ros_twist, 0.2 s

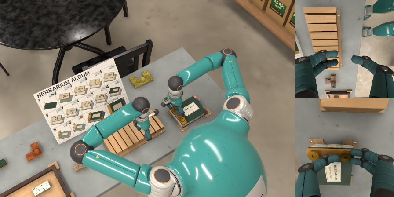R 375 -169 45, -1 -1 -100, 99 -12 -1, 24, tips 0 -21 129, 12 20 131, -12 20 131. L 346 74 154, -1 0 -100, -97 26 1, 30, tips 0 24 130, 12 -23 130, -12 -23 131. Base. Camera -264 577 1620, 42 -37 -83, -69 -72 -3

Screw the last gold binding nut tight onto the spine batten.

right_twist: {linear: {x: 0.006, y: -0.003, z: -0.001}, angular: {x: 0.00, y: -0.01, z: 2.10}}
right_gripper: {position: 0.024}
right_thumb: {thumb_x: 0.000, thumb_y: 0.000, thumb_z: 0.000}
right_index: {index_x: 0.000, index_y: 0.000, index_z: 0.000}
right_middle: {middle_x: 0.000, middle_y: 0.000, middle_z: 0.000}
left_twist: {linear: {x: 0.000, y: 0.000, z: 0.000}, angular: {x: 0.00, y: 0.00, z: 0.00}}
left_gripper: {position: 0.030}
left_thumb: {thumb_x: 0.000, thumb_y: 0.000, thumb_z: 0.000}
left_index: {index_x: 0.000, index_y: 0.000, index_z: 0.000}
left_middle: {middle_x: 0.000, middle_y: 0.000, middle_z: 0.000}
cmd_vel: {linear: {x: 0.000, y: 0.000}, angular: {z: 0.00}}
